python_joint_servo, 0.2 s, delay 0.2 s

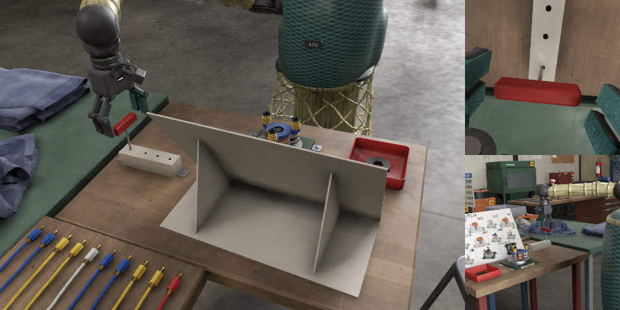R joints 117 38 65 74 112 89 -46, 887 -295 129, 0 0 -100, 98 -22 0, 102. Torso joints 424. Camera 1534 290 658, -71 -34 -62, -38 92 -7
arm.servo_j([2.045, 0.666, 1.138, 1.298, 1.959, 1.554, -0.804])
arm.gripper.move(0.102)
torso.move(0.424)

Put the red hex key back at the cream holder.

arm.servo_j([2.076, 0.648, 1.149, 1.261, 1.978, 1.602, -0.820])
